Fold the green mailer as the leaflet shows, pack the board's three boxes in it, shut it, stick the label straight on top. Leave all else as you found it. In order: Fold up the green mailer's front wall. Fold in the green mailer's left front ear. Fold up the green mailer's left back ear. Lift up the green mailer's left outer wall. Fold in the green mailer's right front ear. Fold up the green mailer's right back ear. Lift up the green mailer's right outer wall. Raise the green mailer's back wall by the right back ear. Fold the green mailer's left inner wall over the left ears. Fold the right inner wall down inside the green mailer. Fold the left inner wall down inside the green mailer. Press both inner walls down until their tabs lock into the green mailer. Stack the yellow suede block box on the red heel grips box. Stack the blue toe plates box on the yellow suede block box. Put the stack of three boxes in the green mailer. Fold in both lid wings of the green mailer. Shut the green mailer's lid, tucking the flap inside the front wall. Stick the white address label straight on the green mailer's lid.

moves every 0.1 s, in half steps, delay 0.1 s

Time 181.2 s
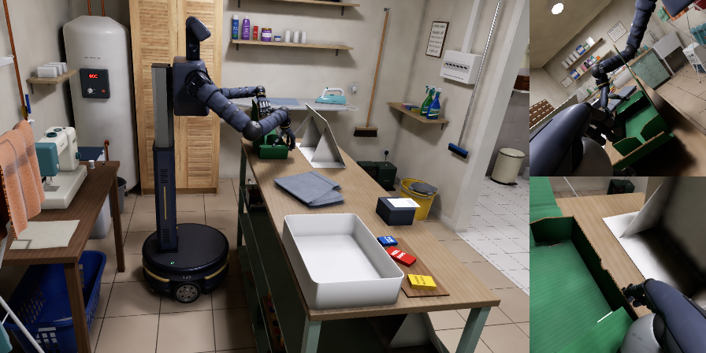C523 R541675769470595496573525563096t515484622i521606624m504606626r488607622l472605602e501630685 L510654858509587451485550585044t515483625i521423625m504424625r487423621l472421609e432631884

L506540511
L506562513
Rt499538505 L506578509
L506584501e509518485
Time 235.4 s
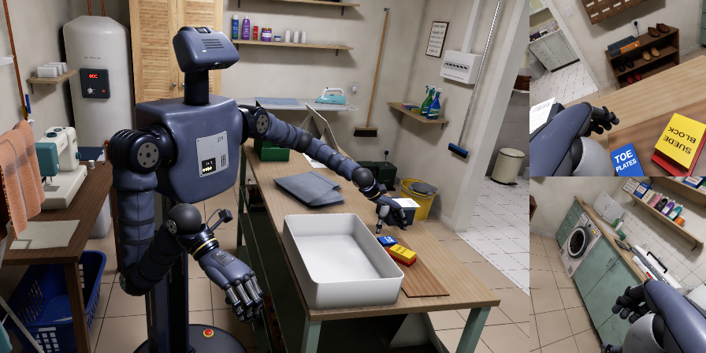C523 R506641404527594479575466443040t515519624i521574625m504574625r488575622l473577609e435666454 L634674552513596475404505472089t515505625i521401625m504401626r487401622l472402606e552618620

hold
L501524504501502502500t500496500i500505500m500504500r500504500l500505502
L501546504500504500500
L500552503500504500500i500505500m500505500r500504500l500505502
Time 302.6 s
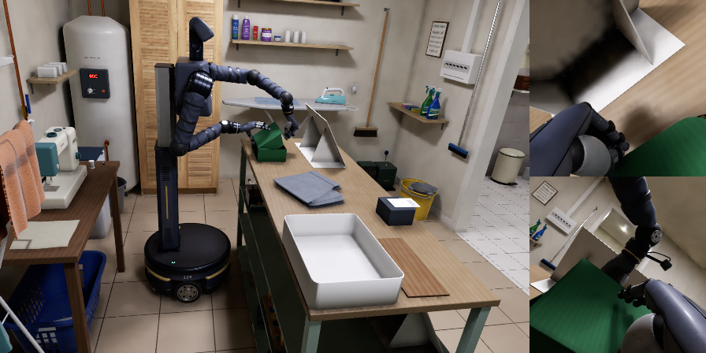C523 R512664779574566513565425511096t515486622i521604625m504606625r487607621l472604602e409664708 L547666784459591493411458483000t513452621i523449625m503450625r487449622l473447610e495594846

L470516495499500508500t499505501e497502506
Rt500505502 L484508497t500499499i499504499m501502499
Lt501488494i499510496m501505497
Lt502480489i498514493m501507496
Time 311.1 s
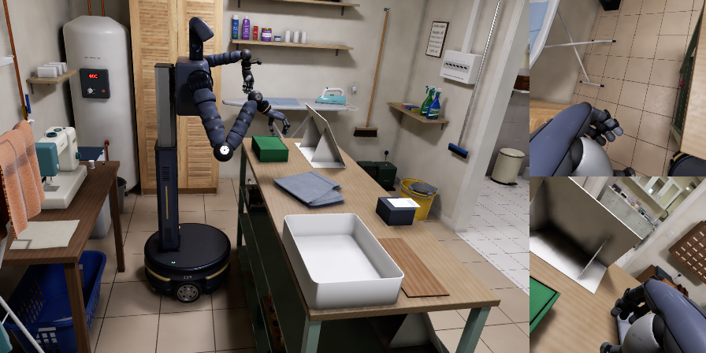C523 R534641725517599503597483516036t515519624i521568625m504572625r488572621l473582611e468654674 L483621881476588460455453424045t515483625i521423626m504424626r487423622l472421609e407585900

Rt500505500i500495500m500495500r500495500
Rt500505500i500495500m500495500r500495500
Rt499505500i500495500m500495500r500495500
Rt499505500i500494500m499495500r500495500
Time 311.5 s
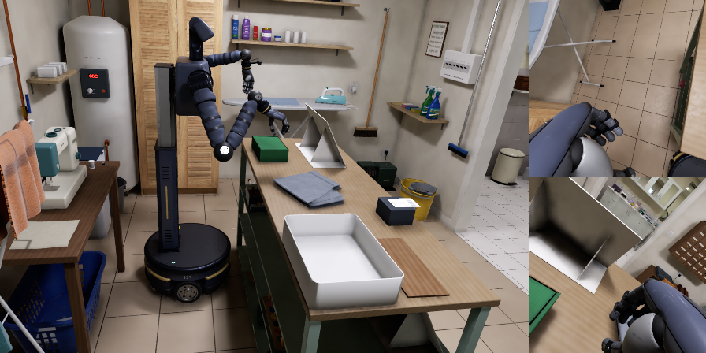C523 R534641725517598503597483516024t516524625i521562626m504566625r488566621l472590609e468654674 L483621881476588460455453424045t515483625i521423626m504424626r487423622l472421609e407585900

Rt500505500i500494500m499495500r500495500
Rt500505500i500494500m500495500r500495500
Rt500504500i500494500m500495500r500495500
Rt500505500m500495500r500495500
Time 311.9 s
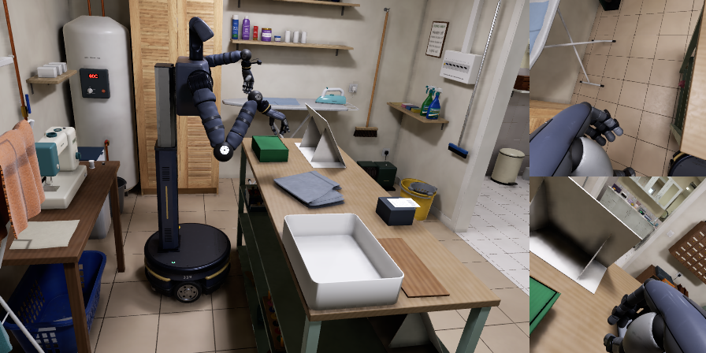C523 R534641725517598503597483516012t515531625i521555626m504559625r488559622l472590609e468654674 L483621881476588460455453424045t515483625i521423626m504424626r487423622l472421609e407585900

Rt500505500m500495500r500495500
Rt500505500m500494500r500495500
Rt500505500
Rt500505500e493516529
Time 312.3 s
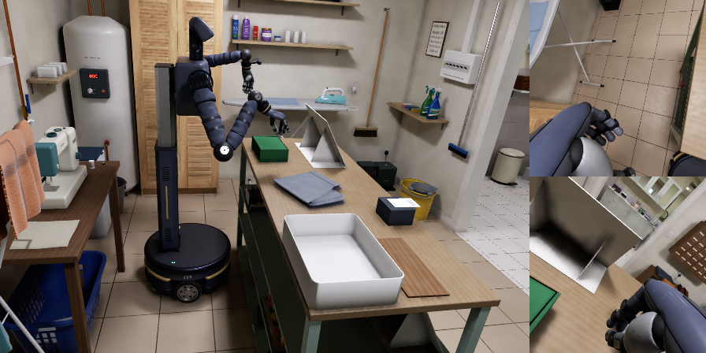C523 R534641725517599503597483516000t515536625i521551626m504553626r488553622l472590609e468654674 L483621881476588460455453424045t515483625i521423626m504424626r487423622l472421609e407585900

Rt500505500e488530559
Rt500504498i500497499m500499499e486532573
Rt501509496i499494497m500498498e486528573
R500500500t501510496e486524573
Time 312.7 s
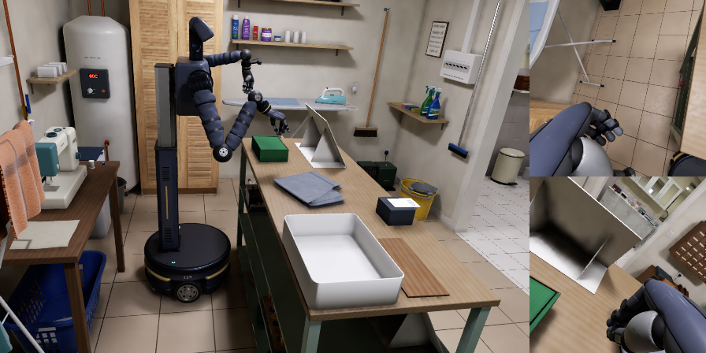C523 R534641725517598503597483516000t515541625i521551626m504550625r488551622l472590609e466659684 L483621881476588460455453424045t515483625i521423626m504424626r487423622l472421609e407585900

Rt501504499i500497499m500499500e488518571
Ri500497499
Re497504516
hold
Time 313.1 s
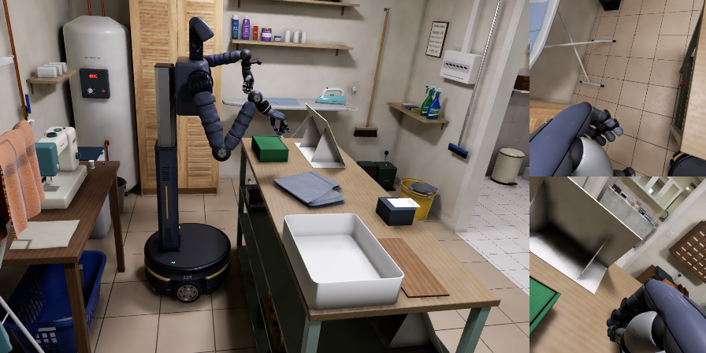C523 R534641725517599503597483516000t515541624i521551626m504549625r488551622l472590609e464663697 L483621881476588460455453424045t515483625i521423626m504424626r487423622l472421609e407585900

hold
hold
B500500497
Rt500503499i500497499 B500500492
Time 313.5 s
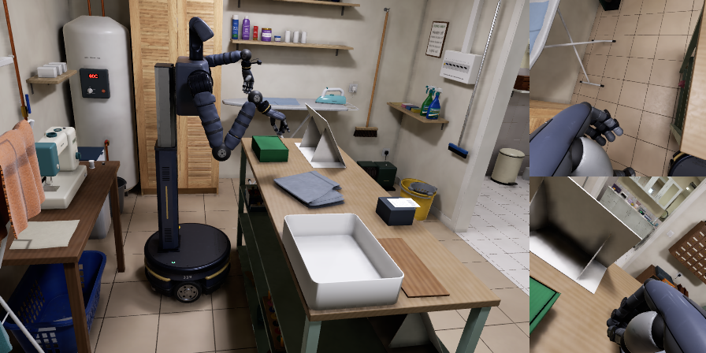C523 R534641725517599503597483516000t515541624i521551626m504549625r488551622l472590609e464663698 L483621881476588460455453424045t515483625i521423626m504424626r487423622l472421609e407585900

B500500484
B500500476
B500500469
L502500496 B500500463
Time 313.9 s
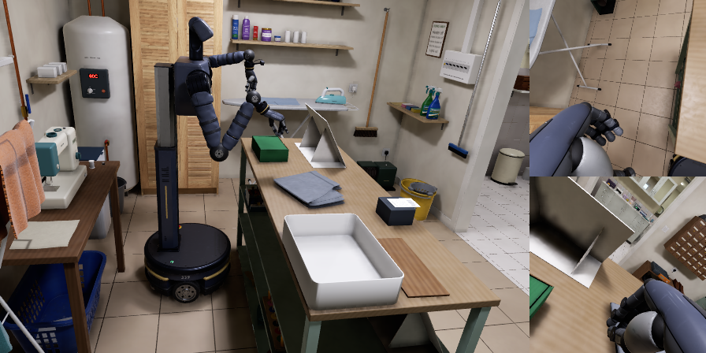C523 R532641718517599502598483510000t515541624i521551626m504549625r488551622l472590609e461663695 L490621877474588461451453427045t515483625i521423626m504424626r487423622l472421609e413585900

R500500498t501503499 B500500457
B500500451
B500500446
R498500498 B500500440
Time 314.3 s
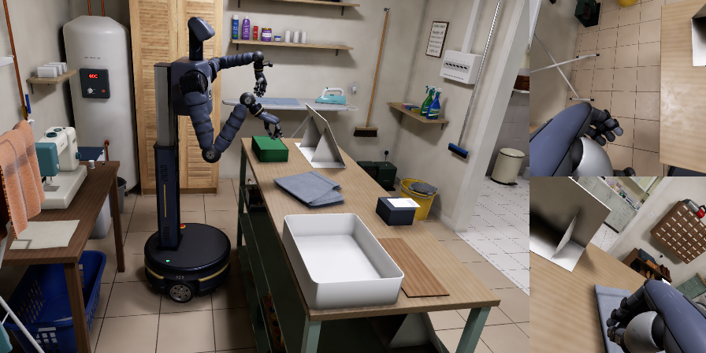C523 R525641702517599500598483497000t515541624i521551626m504549625r488551622l472590609e452663689 L505621865469588465441453434045t515483625i521423626m504424626r487423622l472421609e431585899

B500500435
B500500431
R500500498 B500500428
B500500424
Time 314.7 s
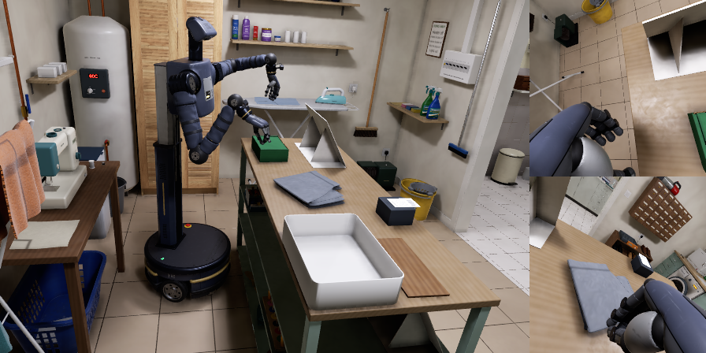C523 R511641680517599496596483478000t515541624i521551626m504549625r488551622l472590609e438663682 L524621844462588472429453447045t515483625i521423626m504424626r487423622l472421609e457585892

L499498498 B500500421
B500500419
B500500417
L500500500 B500500415
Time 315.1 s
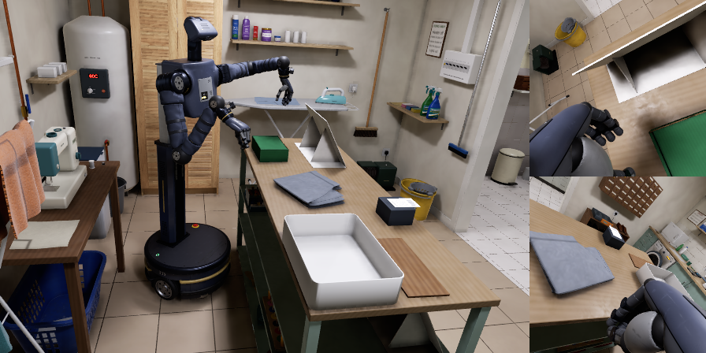C523 R489641658515599493588483455000t515541624i521551626m504549625r488551622l472590609e419663678 L541621814457588482419453465045t515483625i521423626m504424626r487423622l472421609e487585877

B500500415
B500500415
B500500416
B500500417
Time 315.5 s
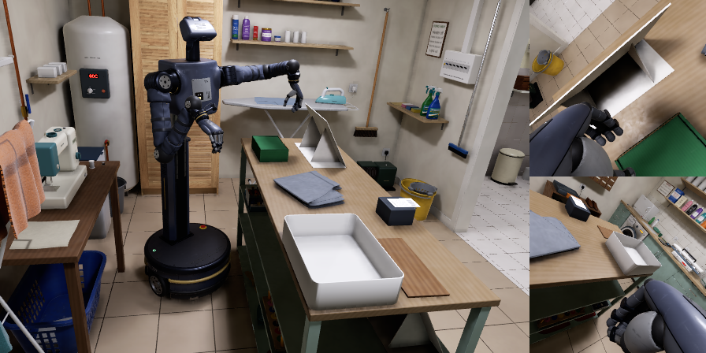C523 R460641641513599489574483435000t515541624i521551626m504549625r488551622l472590609e398663678 L550621778453588493413453487045t515483625i521423626m504424626r487423622l472421609e514585854

B500500419
B500500421
B500500424
B500500427
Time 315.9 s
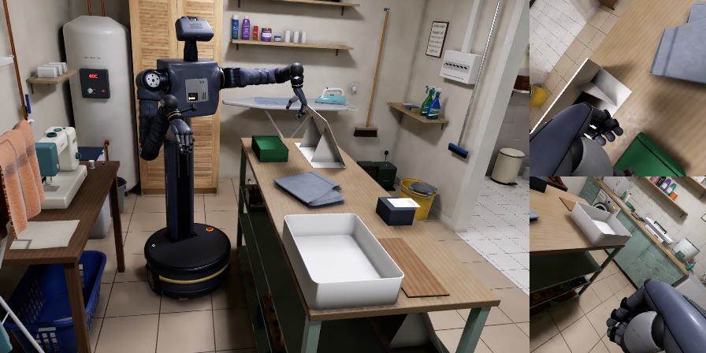C523 R430641632510599486556483419000t515541624i521551626m504549625r488551622l472590609e378663683 L550621744453588505412453509045t515483625i521423626m504424626r487423622l472421609e534585825

B500500431
B500500436
B500500441
B500500446
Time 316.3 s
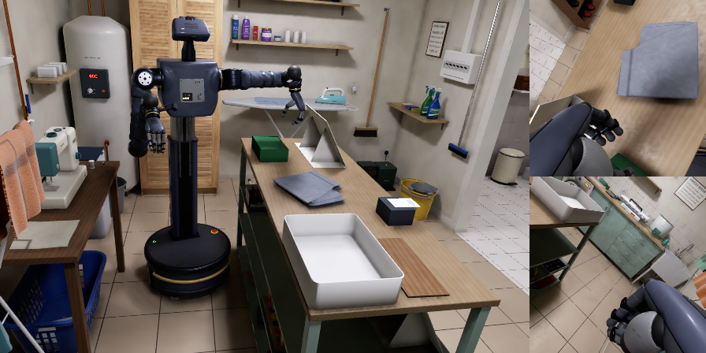C523 R404641631507599484538483409000t515541624i521551626m504549625r488551622l472590609e363663692 L544621716455588514416453526045t515483625i521423626m504424626r487423622l472421609e545585798

B500500452
B500500458
R502500501 L501500503 B500500465
B500500471
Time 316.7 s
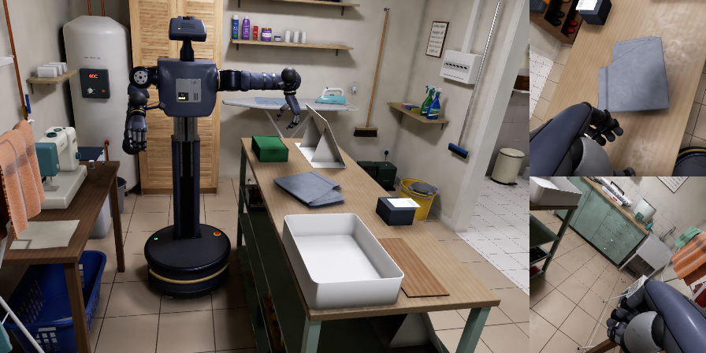C523 R386641633505599483525483405000t515541624i521551626m504549625r488551622l472590609e353663699 L536621697458588520420453538045t515483625i521423626m504424626r487423622l472421609e549585777

B500500478
B500500484
R502500500 L502500502 B500500492
B501500497
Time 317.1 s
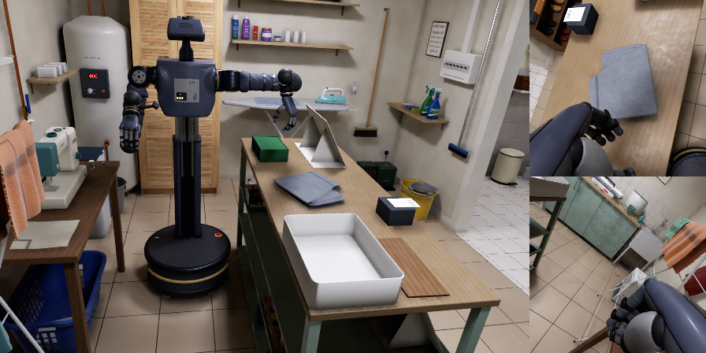C523 R378641634504599483519483403000t515541624i521551626m504549625r488551622l472590609e349663704 L533621690459588523423453543045t515483625i521423626m504424626r487423622l472421609e550585767

B506500500
B513500501
B521500501
B529500500
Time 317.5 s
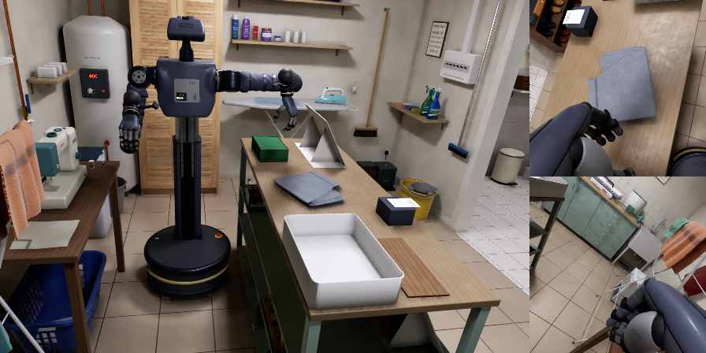C523 R379641632504598483519482403000t515541624i521551626m504549625r488551622l472590609e349663701 L533621687459588523423453543045t515483625i521423626m504424626r487423622l472421609e550585764

B536500500
B542500500
B547500500
B553500500
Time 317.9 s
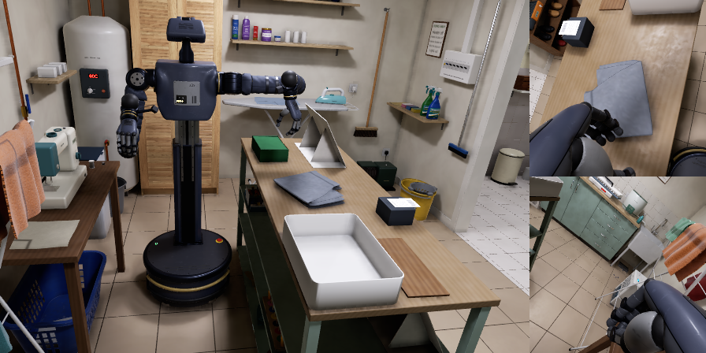C523 R382641615504598483519483403000t515541624i521551626m504549625r488551622l472590609e352663687 L537621670459588523423453543045t515483625i521423626m504424626r487423622l472421609e553585750

B558500500
B562500500
B566500500
B569500500
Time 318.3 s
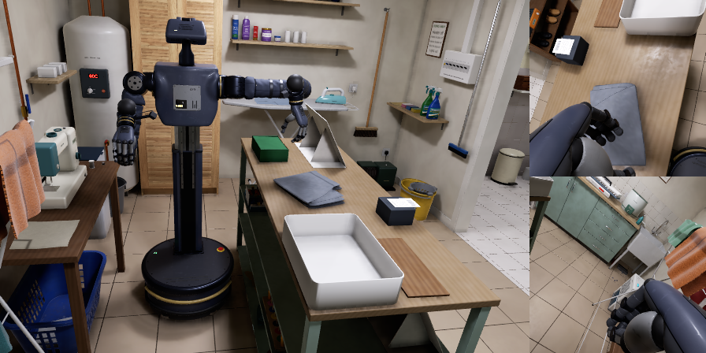C523 R387641590504598483519483403000t515541624i521551626m504549625r488551622l472590609e357663663 L541621645459588523423453543045t515483625i521423626m504424626r487423622l472421609e558585726

B570500500
B571500500
B572500500
B572500500
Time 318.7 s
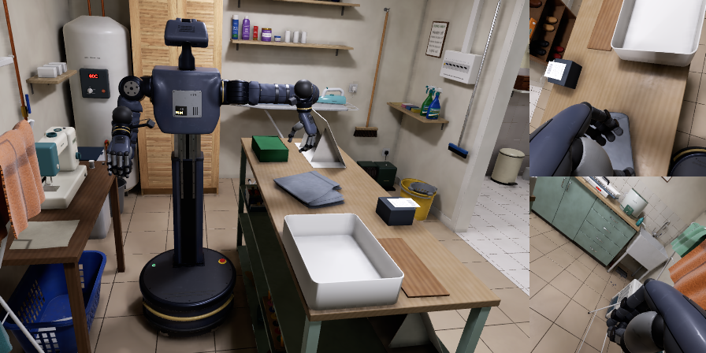C523 R393641560504599483519483403000t515541624i521551626m504549625r488551622l472590609e363663633 L547621615459588523423453543045t515483625i521423626m504424626r487423622l472421609e564585696

B570500500
B568500500
B565500500
B562500500
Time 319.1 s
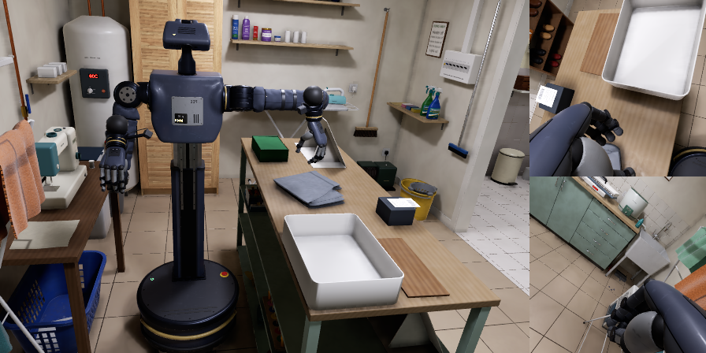C523 R399641530504599483519483403000t515541624i521551626m504549625r488551622l472590609e369663603 L553621585459588523423453543045t515483625i521423626m504424626r487423622l472421609e569585666

B558500499
B553500499
B547500500
B541500500
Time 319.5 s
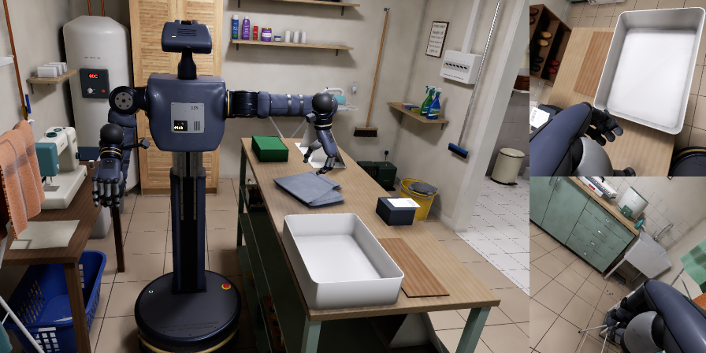C523 R403641505504599483519483403000t515541624i521551626m504549625r488551622l472590609e373663578 L558621560459588523423453543045t515483625i521423626m504424626r487423622l472421609e574585640

B534500500
B527500500
B520500500
B513500500
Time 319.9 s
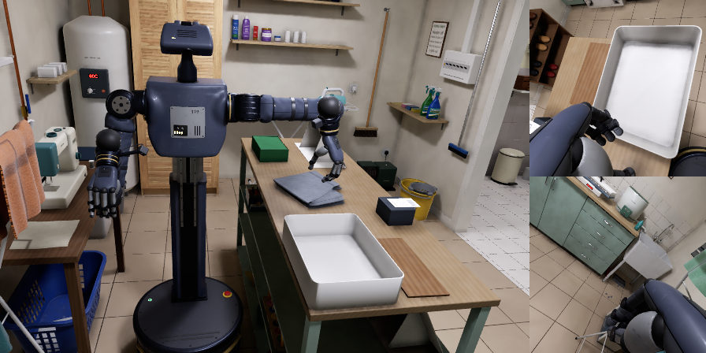C523 R406641492504599483519483403000t515541624i521551626m504549625r488551622l472590609e376663563 L561621547459588523423453543045t515483625i521423626m504424626r487423622l472421609e577585625

B506500500
hold
hold
hold
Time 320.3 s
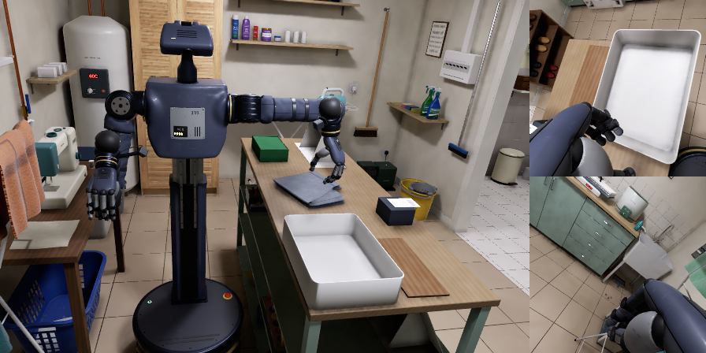C523 R406641490504599483519483403000t515541624i521551626m504549625r488551622l472590609e377663559 L561621545459588523423453543045t515483625i521423626m504424626r487423622l472421609e578585622

hold
hold
E506499
E527494
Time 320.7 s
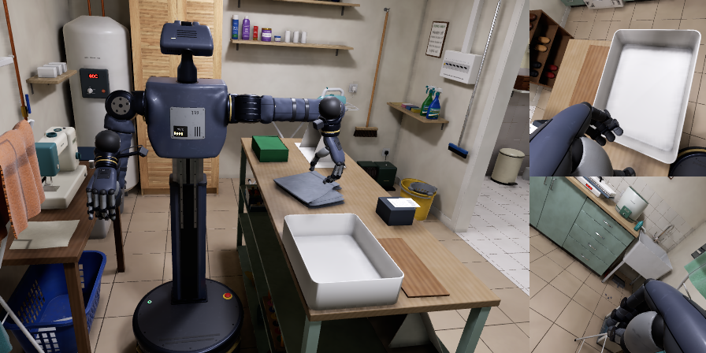C523 R406641490504599483519483403000t515541624i521551626m504549625r488551622l472590609e377663559 L561621545459588523423453543045t515483625i521423626m504424626r487423622l472421609e578585622

E559487
E593480
E620475
E634472
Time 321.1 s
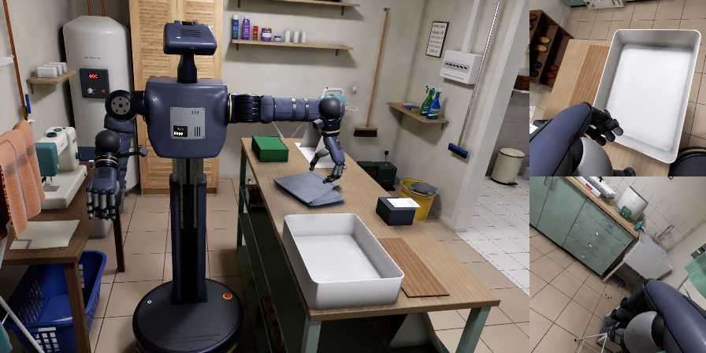C523 R406641490504599483519483403000t515541624i521551626m504549625r488551622l472590609e377663559 L561621545459588523423453543045t515483625i521423626m504424626r487423622l472421609e578585622

E634472
E618475
E589481
E553489
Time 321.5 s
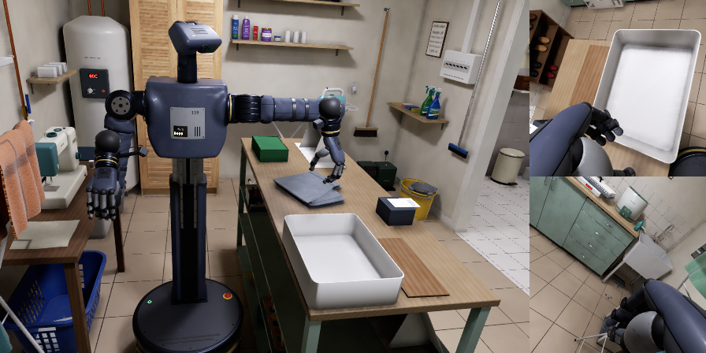C523 R406641490504599483519483403000t515541624i521551626m504549625r488551622l472590609e377663559 L561621545459588523423453543045t515483625i521423626m504424626r487423622l472421609e578585622

hold
hold
hold
hold
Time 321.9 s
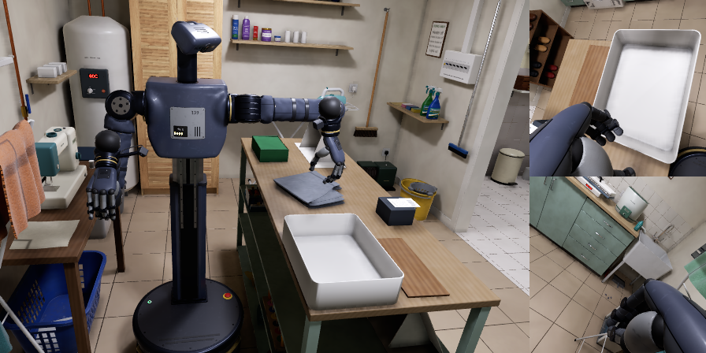C523 R406641490504599483519483403000t515541624i521551626m504549625r488551622l472590609e377663559 L561621545459588523423453543045t515483625i521423626m504424626r487423622l472421609e578585622

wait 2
B501500501
B508500509
B521500522
L503502497 B536501536
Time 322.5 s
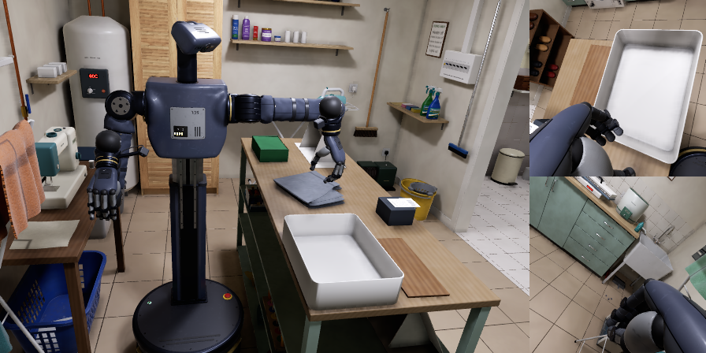C523 R408641488504598483520482404000t515541624i521551626m504549625r488551622l472590609e378663558 L562621546459588522422453542045t515483625i521423626m504424626r487423622l472421609e578585622

R506504489 B547502548
B555503556
R505502496 B560503560
L501500504 B561503560
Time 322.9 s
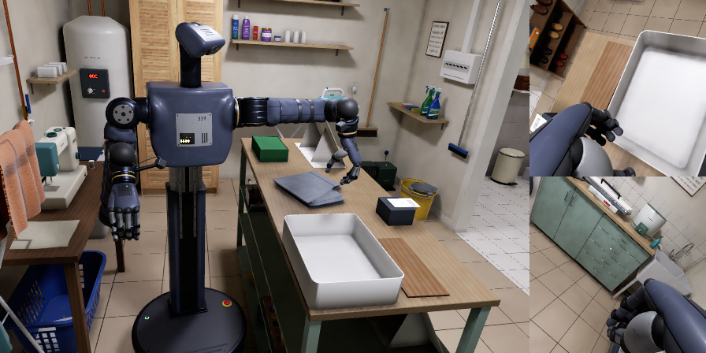C523 R434641463506599484534483408000t515541624i521551626m504549625r488551622l472590609e391663532 L577621544456588516417453529045t515483625i521423626m504424626r487423622l472421609e581585623

B558503558
B551503553
B541502542
B529501528
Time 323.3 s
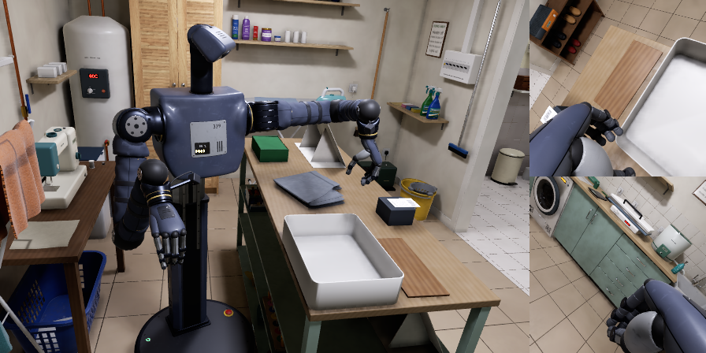C523 R467641442509599486550483415000t515541624i521551626m504549625r488551622l472590609e413663501 L594621545454588508413453515045t515483625i521423626m504424626r487423622l472421609e584585624

R494496506 B515501514
R490496507 L492496502
hold
hold
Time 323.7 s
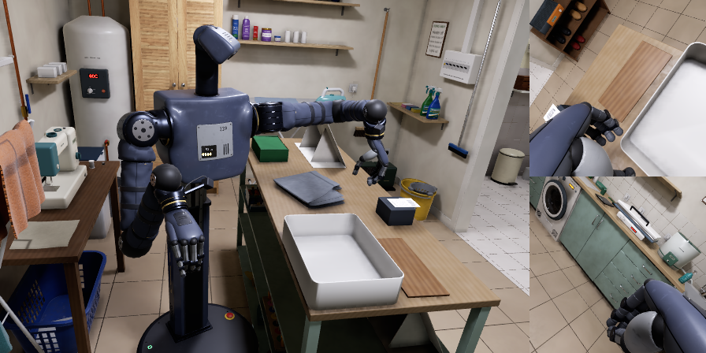C523 R474641438509599486553483417000t515541624i521551626m504549625r488551622l472590609e422663492 L598621546453588507413453512045t515483625i521423626m504424626r487423622l472421609e585585624

L502500500
R504502496
hold
hold
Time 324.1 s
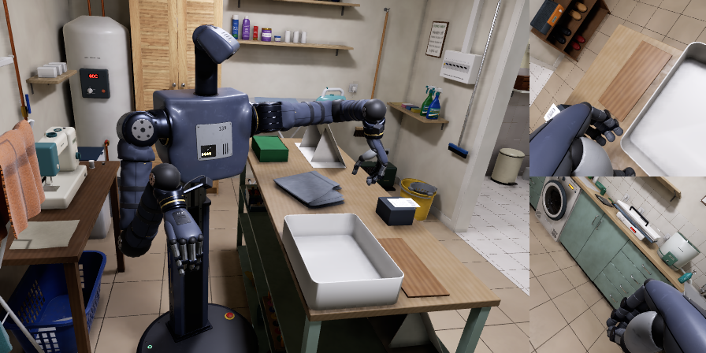C523 R474641438509599486553483417000t515541624i521551626m504549625r488551622l472590609e421663492 L598621546453588506413453512045t515483625i521423626m504424626r487423622l472421609e585585624

hold
hold
L504502502 B500500500
L517506511500498500500
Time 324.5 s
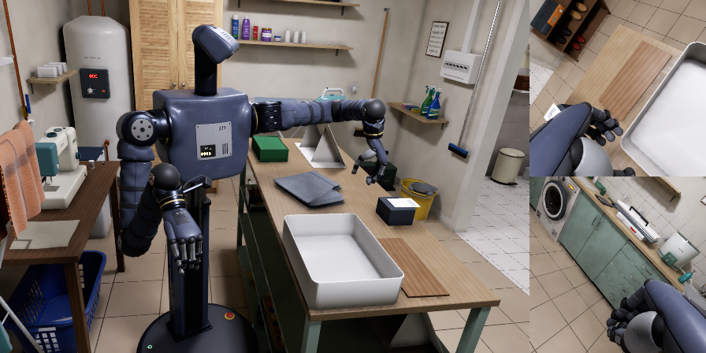C523 R474641438510598486553483417000t515541624i521551626m504549625r488551622l472590609e421663492 L597621546453588506412453512045t515483625i521423626m504424626r487423622l472421609e585585624

L531510526500496498500
L555518547500494496500
L574524564500492496500
L586530573500490494500
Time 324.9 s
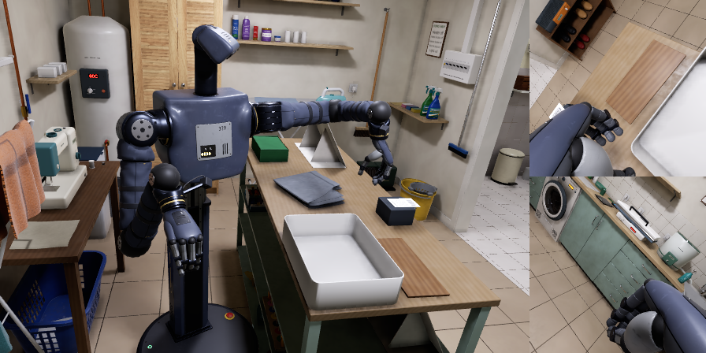C523 R474641438510599486553483417000t515541624i521551626m504549625r488551622l472590609e421663492 L607624553455589505411454509045t515483625i521423626m504424626r487423622l472421609e583587628

L590532575500488494500
L590532575502488494500
L590530575502490494500e487510513
L590530575500490492500
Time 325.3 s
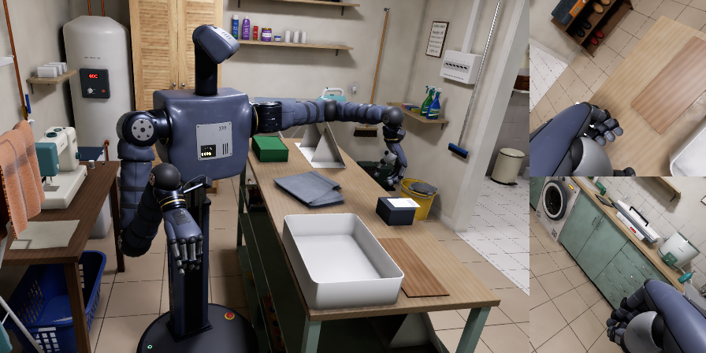C523 R474641438510599486553483417000t515541624i521551626m504549625r488551622l472590609e421663492 L626631570457590502410457501045t515483625i521423626m504424626r487423622l472421609e578588634

L590530575500490492500
L592532577502488494500
L592532575500488494500
L592532573500490494500
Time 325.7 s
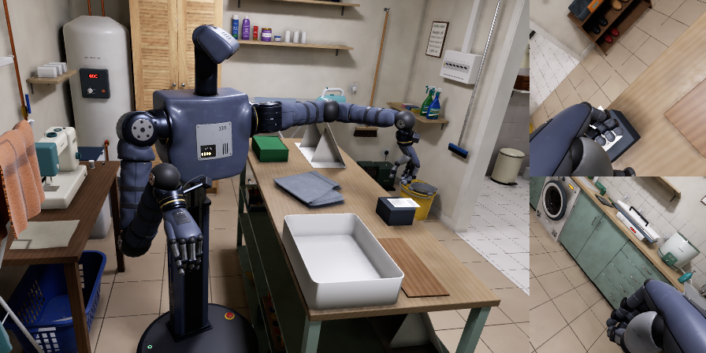C523 R474641438510598486553483417000t515541624i521551626m504549625r488551622l472590609e421663492 L646638586461592498408461494045t515483625i521423626m504424626r487423622l472420609e578589635

L590532573502490492500
L588536569502490492500
L581544562500490494500
L564556543500494496500
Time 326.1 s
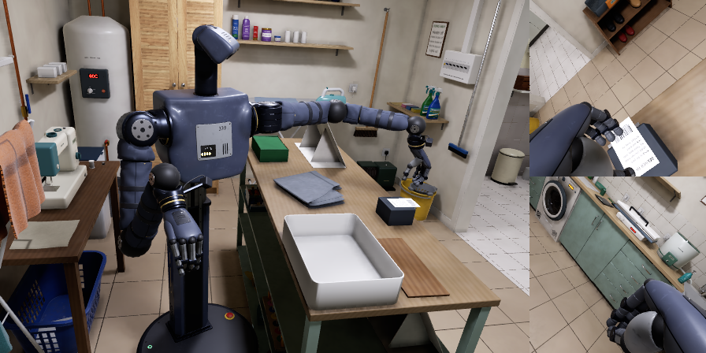C523 R474641438510598486553483417000t515541624i521551626m504549625r488551622l472590609e421663492 L665646602465593495407464487045t515483625i521423626m504424626r487423622l472420609e582587628

L547566525502496496500
L533562510
L518548503
L508526500
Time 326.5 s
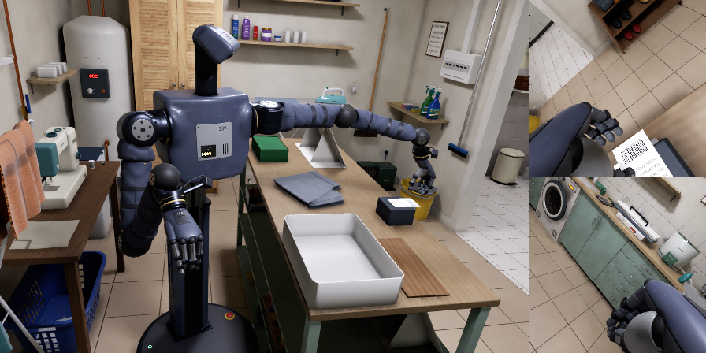C523 R474641438509599486553483417000t515541624i521551626m504549625r488551622l472590609e421663492 L675659607466594495407466484045t515483625i521423626m504424626r487423622l472420609e590588615

L502508500500500498500
hold
hold
hold
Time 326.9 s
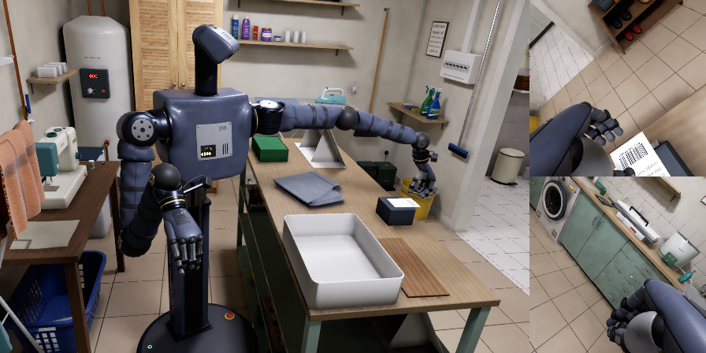C523 R474641438510599486553483417000t515541624i521551626m504549625r488551622l472590609e421663492 L675661608467594495407467484045t515483625i521423626m504424626r487423622l472420609e591589613

hold
L500500496
hold
hold
hold
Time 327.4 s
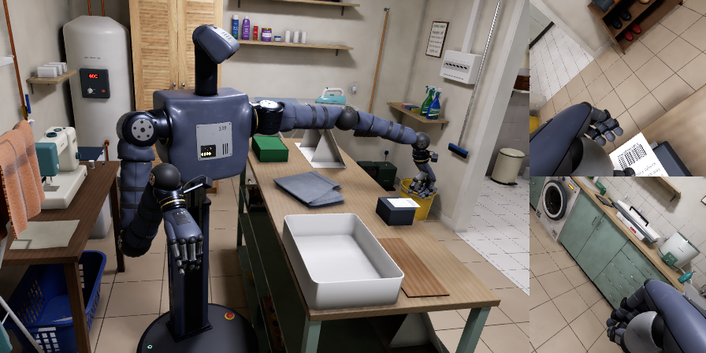C523 R474641438509599486553483417000t515541624i521551626m504549625r488551622l472590609e421663492 L675661607467594495407467484045t515483625i521423626m504424626r487423622l472420609e591589613

L502520502t500496499i500503499m500501499r500504500l500505500
L504540504500498500500t501487498i500508499m500504499
L504546504t500497500i500502500m500501500
L504540500t501489498i500506499m500504499
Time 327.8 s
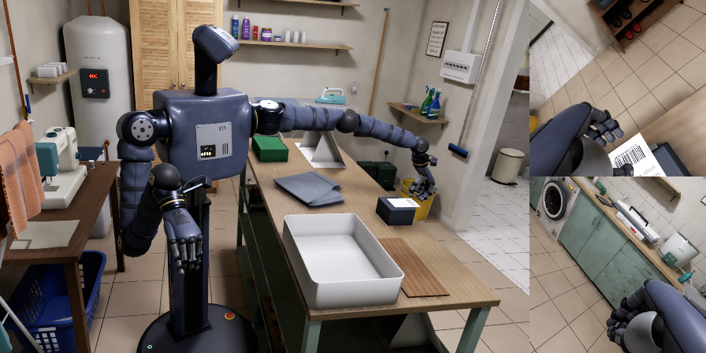C523 R474641438510599486553483417000t515541624i521551626m504549625r488551622l472590609e421663492 L676666607467594495407467484034t515476623i521428625m504426625r487426622l472425609e592591610

L498530500t500503501i500499500m500502500
L494518500i500499500
L490508501
L488502499
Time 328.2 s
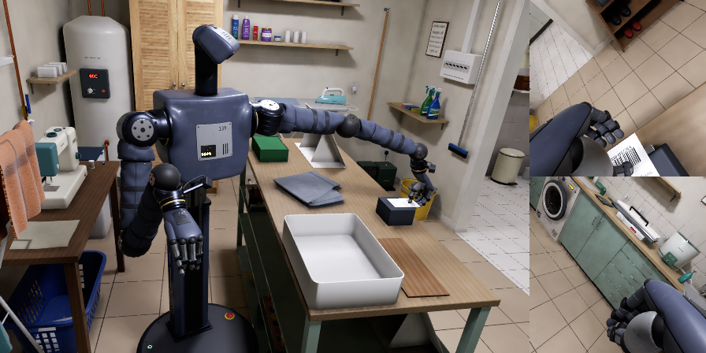C523 R474641438509599486553483417000t515541624i521551626m504549625r488551622l472590609e421663492 L675672607467594494407467484034t515477624i521428625m504428625r487427622l472425609e592595607

L488502497t500502500
L490502499
L494502498t499502500
hold
